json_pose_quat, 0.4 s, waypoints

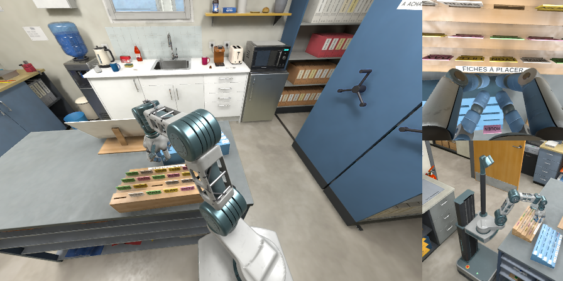R 495 358 149, 5 2 -100, 65 76 5, 21, tips 0 -20 158, 20 0 157, 0 20 157, -20 0 157. Base. Camera 21 156 704, 71 -6 -70, -9 -100 0
{"arm": {"position": [0.495, 0.358, 0.149], "rotation": [0.022, 0.349, 0.937, 0.018], "gripper": 0.021, "thumb": [0.000, -0.020, 0.158], "index": [0.020, 0.000, 0.157], "middle": [0.000, 0.020, 0.157], "ring": [-0.020, 0.000, 0.157]}, "base": [0.000, 0.000, 0.000]}

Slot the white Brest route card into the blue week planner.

{"arm": {"position": [0.351, 0.433, 0.162], "rotation": [0.002, 0.365, 0.931, 0.001], "gripper": 0.022}}
